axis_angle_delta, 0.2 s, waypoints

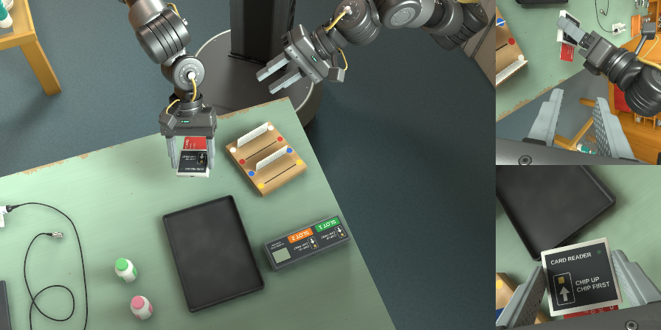R 718 89 93, 51 22 -83, 23 -97 -11, 69. L 558 207 230, 47 -67 -57, 4 -63 77, 33. Camera 1207 369 1105, -45 -14 -88, -31 95 0

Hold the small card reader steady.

right position: -0.9 0.2 1.7; rotation: 0.99 0.10 0.05 9.1; gripper: 5.9
left position: 1.3 -1.7 -1.5; gripper: 2.6
